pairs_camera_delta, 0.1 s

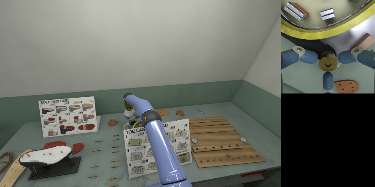R -87 239 951, 0 84 55, -94 19 -29, 37, tips 0 -26 133, 22 13 132, -23 13 133. Base. Camera 808, 0 -83 -56

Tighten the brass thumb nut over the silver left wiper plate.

position x=+1 y=+1 z=-1 rotation rx=+0.0 ry=-24.4 rz=-15.7 thumb thumb_x=+0 thumb_y=+0 thumb_z=+0 index index_x=+0 index_y=+0 index_z=+0 middle middle_x=+0 middle_y=+0 middle_z=+0
